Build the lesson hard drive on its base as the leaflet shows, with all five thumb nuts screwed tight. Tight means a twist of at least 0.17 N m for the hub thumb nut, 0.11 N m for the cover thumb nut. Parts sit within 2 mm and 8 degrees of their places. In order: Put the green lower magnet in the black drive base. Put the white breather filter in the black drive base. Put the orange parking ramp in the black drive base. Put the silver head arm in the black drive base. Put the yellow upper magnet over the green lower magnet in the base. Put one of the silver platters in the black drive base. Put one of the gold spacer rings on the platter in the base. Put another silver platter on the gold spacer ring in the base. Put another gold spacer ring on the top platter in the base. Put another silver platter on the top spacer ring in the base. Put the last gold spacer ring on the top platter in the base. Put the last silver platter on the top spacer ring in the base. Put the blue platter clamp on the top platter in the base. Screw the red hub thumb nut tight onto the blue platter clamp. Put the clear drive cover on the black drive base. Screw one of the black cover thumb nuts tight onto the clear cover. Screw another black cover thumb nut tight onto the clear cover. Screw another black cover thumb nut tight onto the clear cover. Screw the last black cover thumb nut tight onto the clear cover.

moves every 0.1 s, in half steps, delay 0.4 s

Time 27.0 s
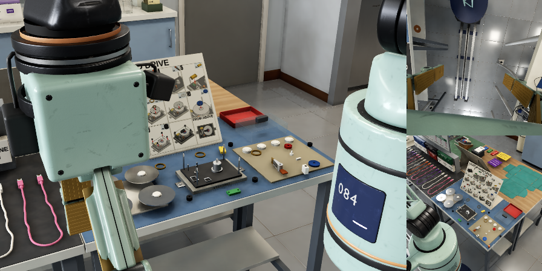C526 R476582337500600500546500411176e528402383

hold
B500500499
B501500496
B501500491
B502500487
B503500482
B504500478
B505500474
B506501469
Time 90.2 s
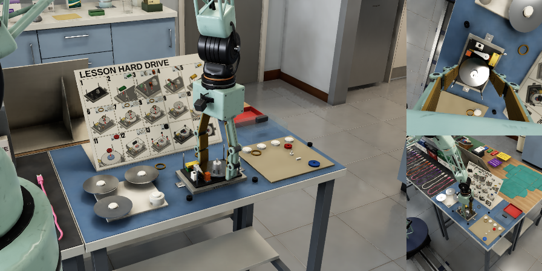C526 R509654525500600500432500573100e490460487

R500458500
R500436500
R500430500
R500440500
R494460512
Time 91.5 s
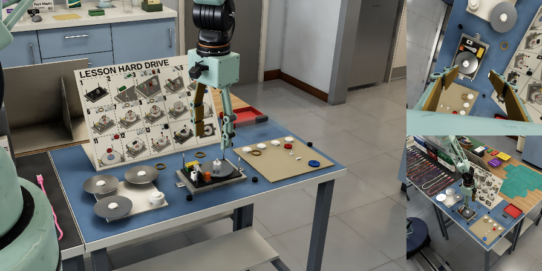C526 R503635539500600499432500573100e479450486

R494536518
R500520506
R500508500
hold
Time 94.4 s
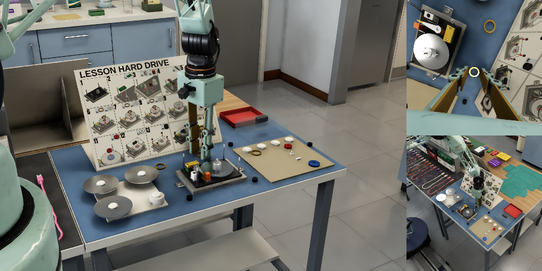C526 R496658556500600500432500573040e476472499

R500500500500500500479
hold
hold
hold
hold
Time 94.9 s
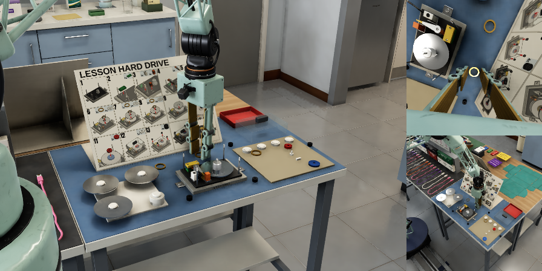C526 R496658556500600500432500573038e476472499

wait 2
R500488500
R500470498
R504444490
R510428476
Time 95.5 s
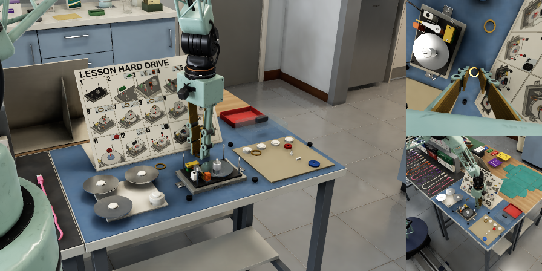C526 R496658556500600500432500573031e476472499

R518430454
R526446432
R532472418
R536488412
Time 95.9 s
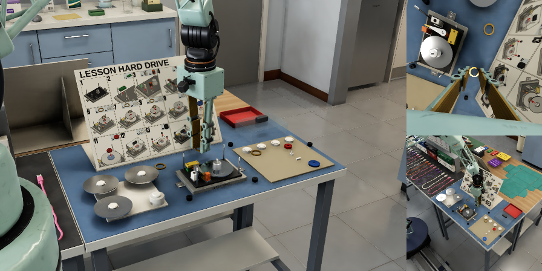C526 R497648554501600501432500573031e475463495

R534502414
R530506424
R522516446
R514520466
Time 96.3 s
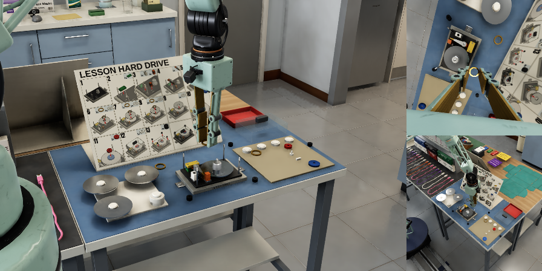C526 R504641538500600502432499573031e481452486

R506524486
R500520496
R500512500
R500504500
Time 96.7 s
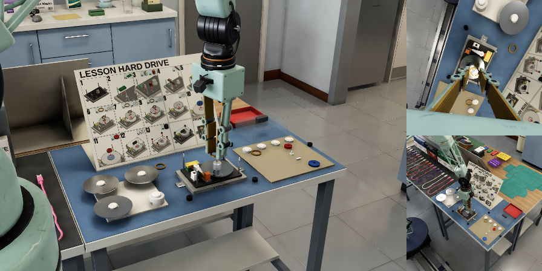C526 R509643526500600501432499573031e487451482

R500500500
hold
hold
hold
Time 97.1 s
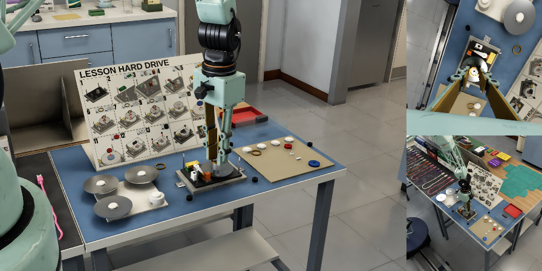C526 R509646525500600500432500573031e488453484

hold
R500506500
R500512500
R500516500
R500518500
R500520500
R500522500
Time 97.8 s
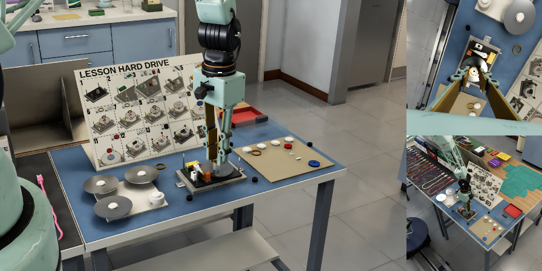C526 R509647525500600500432500573031e488454484

R500514500
hold
hold
R500500500500502500515
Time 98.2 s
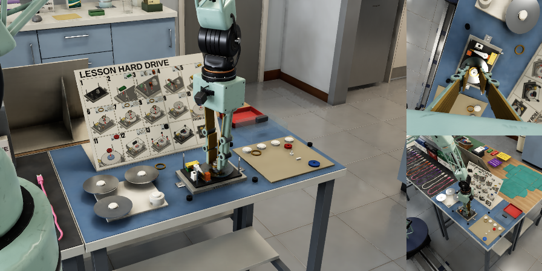C526 R509651525500600500432500573031e489457486

R500500500500500500507
R500500500500500500500
hold
R500492500
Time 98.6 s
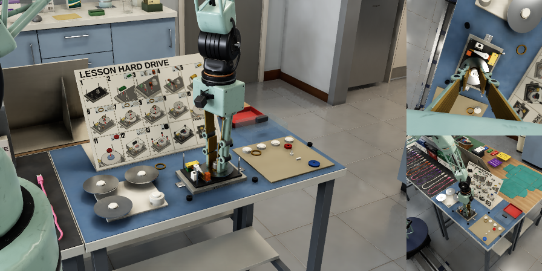C526 R509652525500600500432500573031e489458486

R500476500
R500456500
R498444500
R482444496
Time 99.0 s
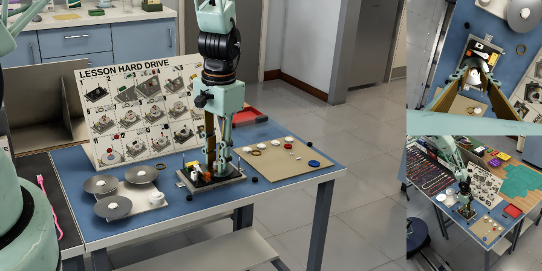C526 R509652525500600500432500574038e489457486

R454456492
R422472488
R400484482
R388492480
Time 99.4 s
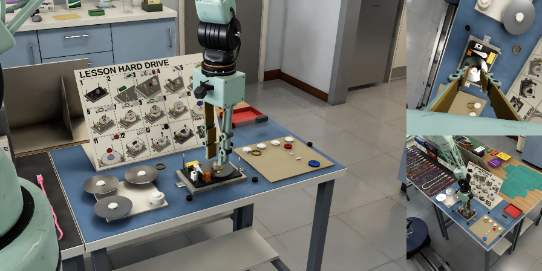C526 R509642525500600501432500574038e486449482

R386498478
R386504478
R386508478
R396516480
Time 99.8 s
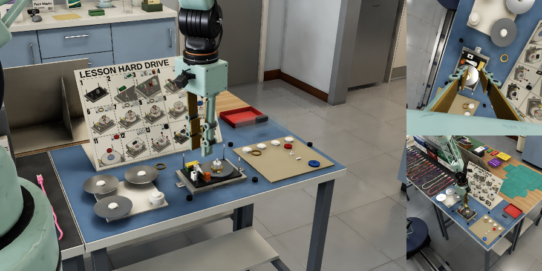C526 R492637522501600501432500574038e473441482

R410526484
R438532490
R466530494
R488522498
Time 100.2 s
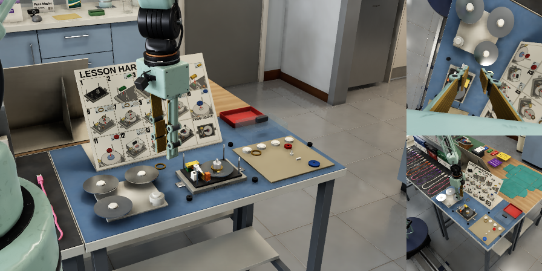C526 R468638517501600501432500574038e457440486

R498512498
hold
hold
hold
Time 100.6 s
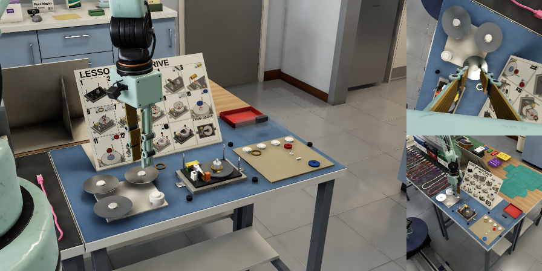C526 R457644515501600500432501574038e451444490

hold
R500504500500500500540
R500510502500500500540
R500514502500500500540
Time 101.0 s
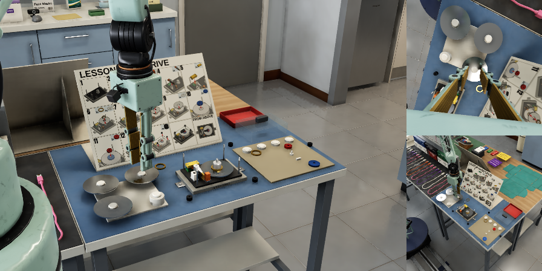C526 R457644515500600500432500574038e452444491

R500516500500500500540
R500516500500500500540
R500516500500500500531
R498518500
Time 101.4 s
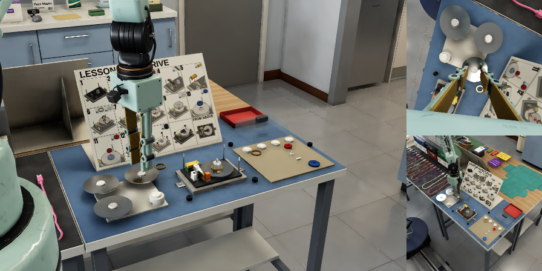C526 R457646515500600500432500574053e452446492

R498518500
R500520502
R500518500
R500512500
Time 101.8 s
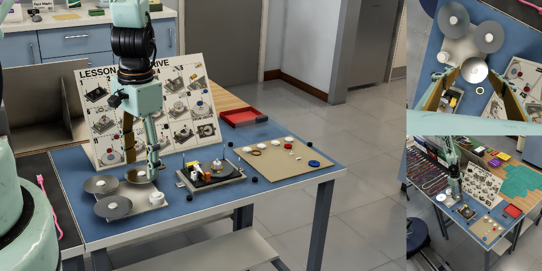C526 R457649515500600499432500574105e452449494

hold
R500500500
hold
R500500500500500500476
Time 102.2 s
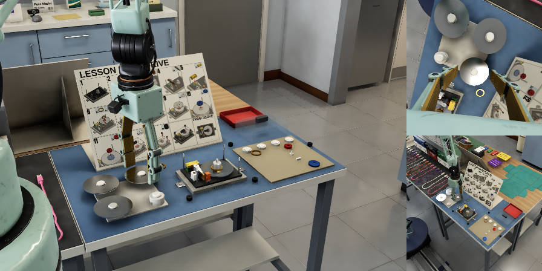C526 R457653515500600499432500574105e453452495

hold
hold
hold
hold
hold
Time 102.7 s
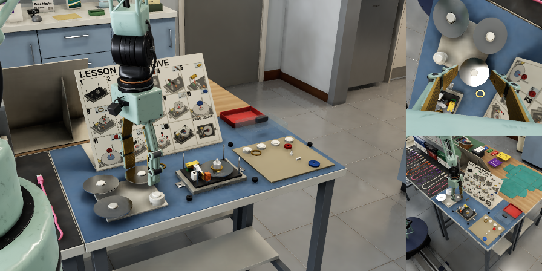C526 R457653515500600500432500574105e453452496

hold
hold
R500486500
R502466500
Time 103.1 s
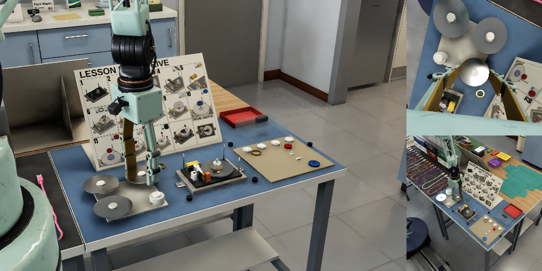C526 R457653515500600500432500574092e453452495

R508434500
R518416502
R546420508
R576442514
R600470518
R612490520
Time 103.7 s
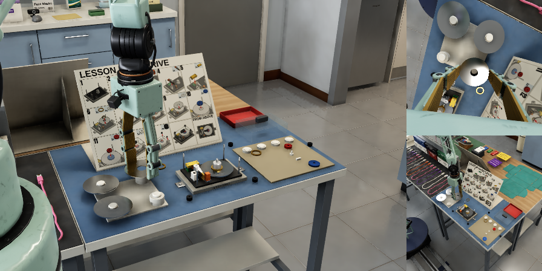C526 R458644515500600501432500574092e453442489

R616498520
R616502520
R614504518502500496500
R610508518
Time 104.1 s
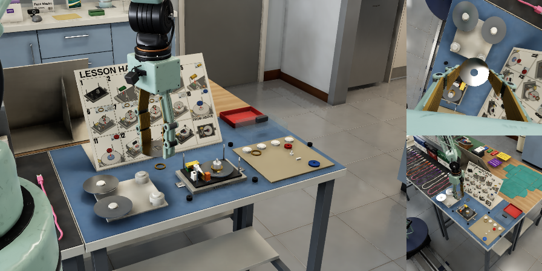C526 R471633518499600499432500574092e461437483

R590518516
R566530512
R536548506
R512558502
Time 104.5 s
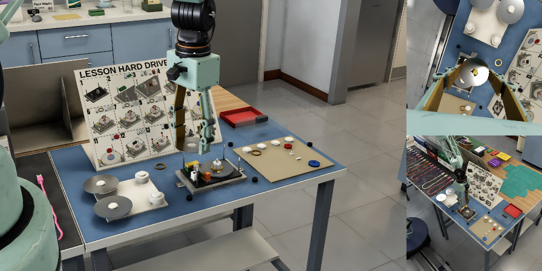C526 R497634523498600499432499573092e481442479

R500554498
R498536500
R498516500
hold
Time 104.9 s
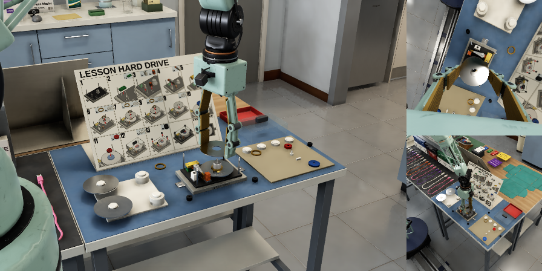C526 R509641525498600499432500574092e488451482

hold
hold
hold
hold
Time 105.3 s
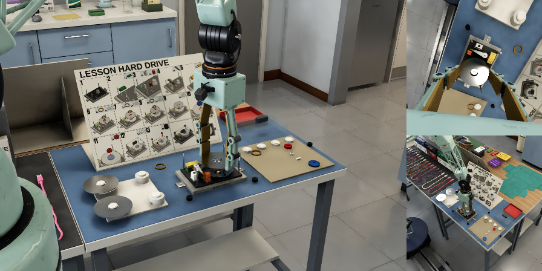C526 R509647526500600500432500574092e488454484

hold
R500506498
R498510498
R500514498
R500516500
R500518500
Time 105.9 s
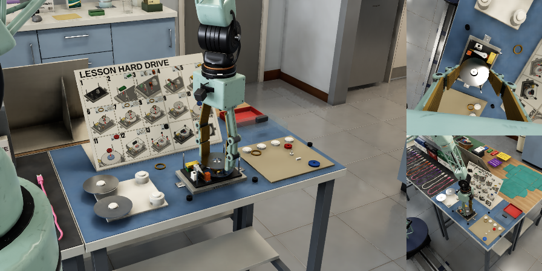C526 R509647525500600500432500574092e488454484

R500518500
R500510500
R500504500
hold
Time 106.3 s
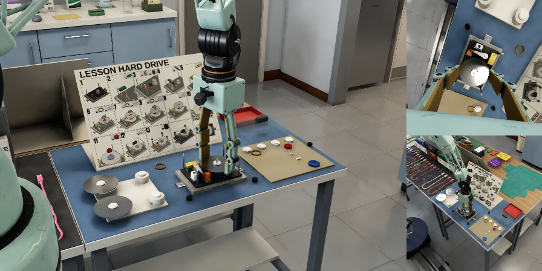C526 R509651525500600500432500574092e489457486

hold
R500502500500500500514
R500502500500500500507
hold
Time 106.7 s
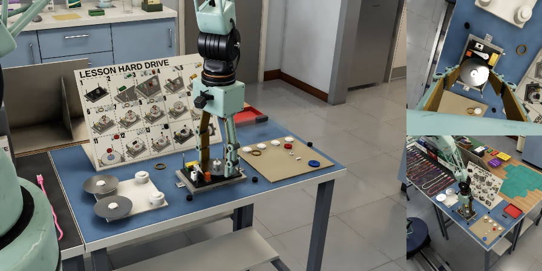C526 R509652525500600500432500574092e489458486

hold
R500490500
R500472500
R500448500
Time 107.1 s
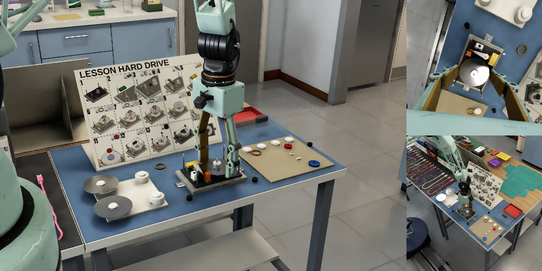C526 R509652525500600500432500574100e489458486

R500424500
R488418504
R468428510
R440450518
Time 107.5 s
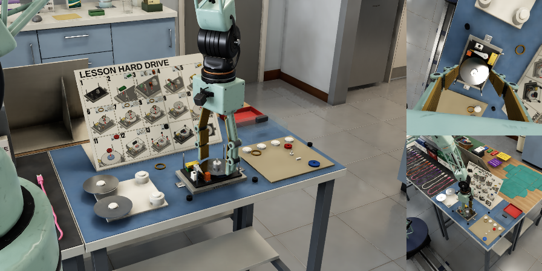C526 R509647525500600500432500574100e488454484

R412470526
R392486532
R386498536
R390514534
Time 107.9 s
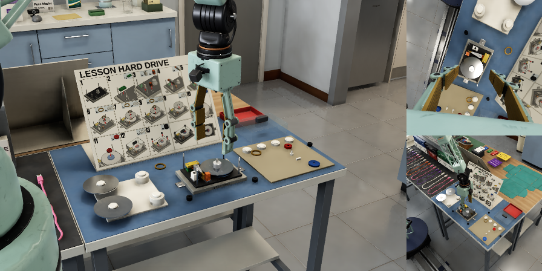C526 R503632527500600501432500574100e480442479

R396536530
R416558524
R446572516
R474566508
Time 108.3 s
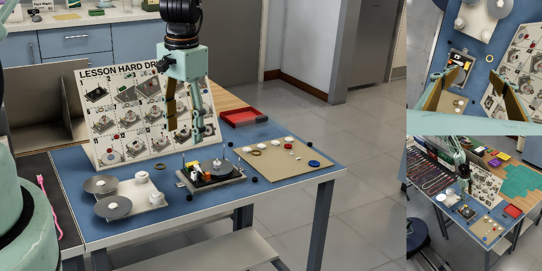C526 R480631533501600500432501574100e464440485

R490550504
R498528500
hold
hold
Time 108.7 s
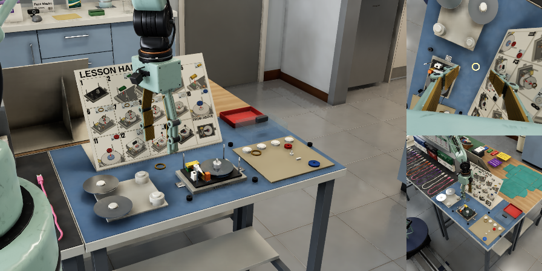C526 R467644537501600499432502574100e456450494

hold
hold
hold
R500500500500500500460
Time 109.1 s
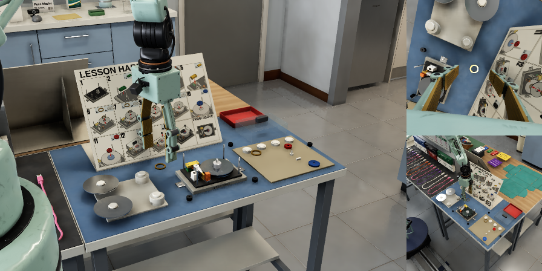C526 R467648537500600500432500574100e457453495

R500500500500500500460
R500500500500500500460
R500500500500500500460
R500500500500500500460
R500500500500500500473
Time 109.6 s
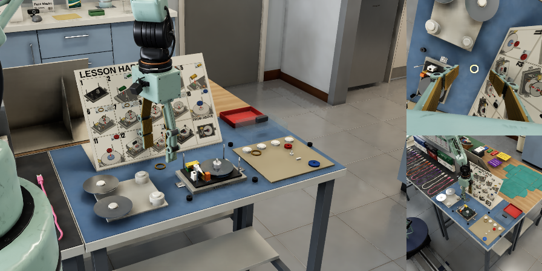C526 R467648537500600500432500574099e457453495

hold
hold
R500508500
R500522500
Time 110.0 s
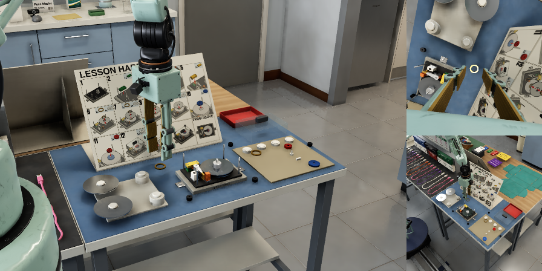C526 R467648537500600500432500574042e457453495

R500534500
R502542502
R502538502
R500530502
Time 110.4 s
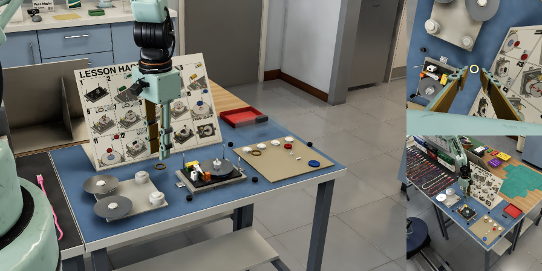C526 R467650537500600500432500574040e457455496

R500518500
hold
hold
R500500500500500500479
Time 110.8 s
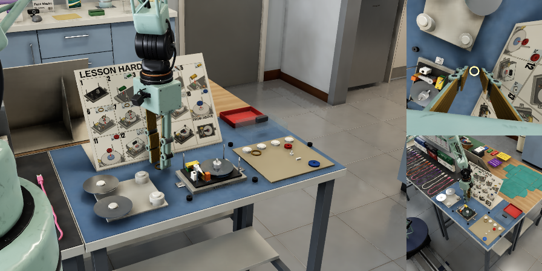C526 R467657537500600499432500574040e458461499

hold
hold
hold
hold
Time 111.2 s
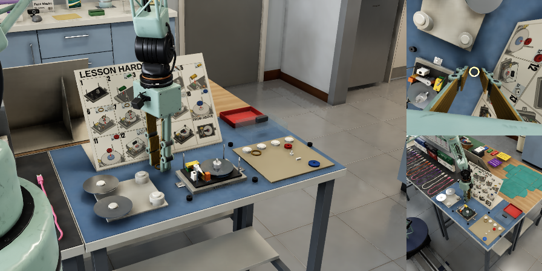C526 R467658537500600500432500574040e458462500

hold
R500484500
R502464498
R514432494
R532414490
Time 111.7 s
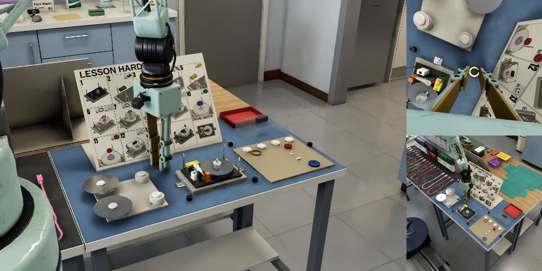C526 R467658537500600500432500574031e458462500

R560416482
R584436476
R602466472
R610486468
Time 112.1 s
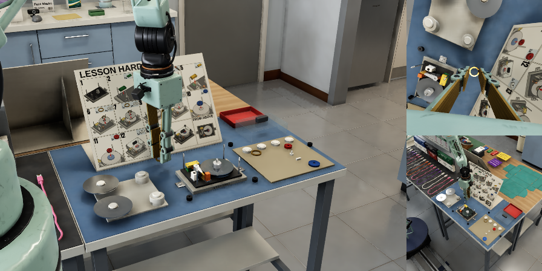C526 R469649536501600501432500574031e458456496

R612502468
R606514468
R586528474
R562538482
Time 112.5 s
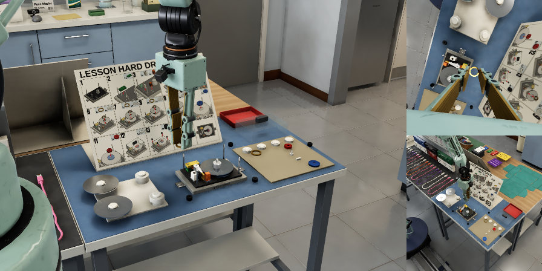C526 R490637531499600500432499573031e473445485

R532540490500500496500
R510530496
R500518498
hold
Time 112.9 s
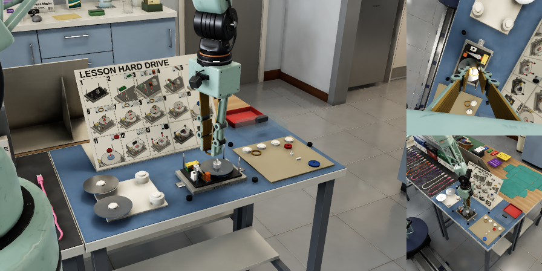C526 R508642526498600500432499574031e487450482

hold
hold
hold
hold
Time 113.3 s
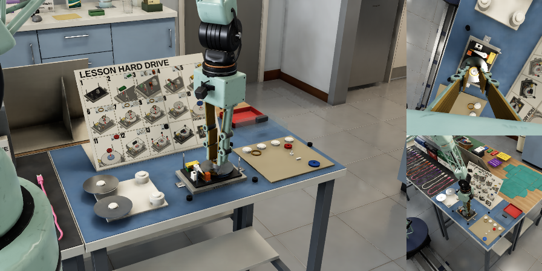C526 R509646525500600500432500574031e488453483

hold
R500506500
R500510502
R500512502
R500512500
R500516500
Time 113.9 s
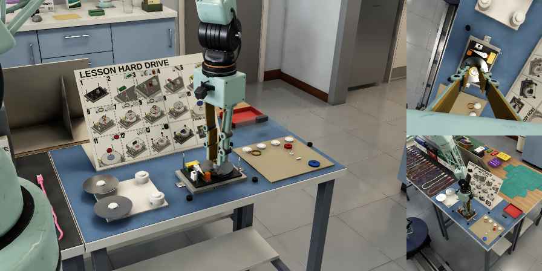C526 R509646525500600500432500574031e488453484

R500518500
hold
hold
hold
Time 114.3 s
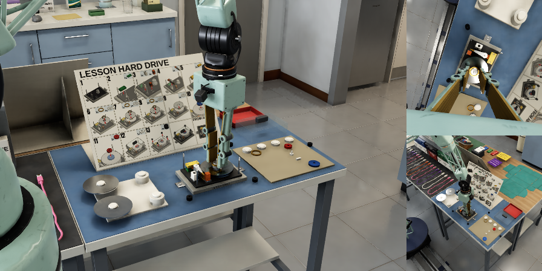C526 R509649525500600500432500574031e489456485

hold
R500500500
R500500500500500500515
R500500500500500500507
